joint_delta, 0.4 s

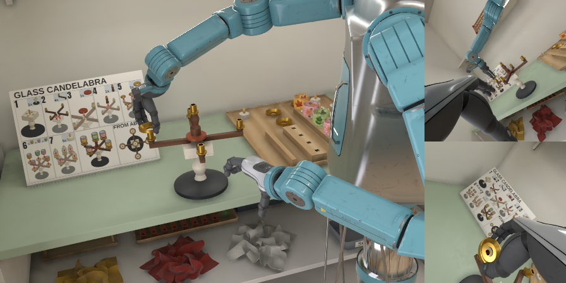R joints 88 8 -105 55 57 -79 100, 627 -142 214, -1 -2 -100, 72 -69 0, 53, tips 15 12 124, 24 81 126, 6 81 125. L joints -24 29 -13 134 45 -32 -27, 325 114 173, 39 -37 -84, -62 57 -54, 96, tips 15 12 123, 21 -106 124, 4 -106 125. Torso joints 417. Base. Camera 171 1050 763, 21 -87 -44, -98 -19 -8

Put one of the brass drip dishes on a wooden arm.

R488494498486494508500485t501507499i499496500m500497500
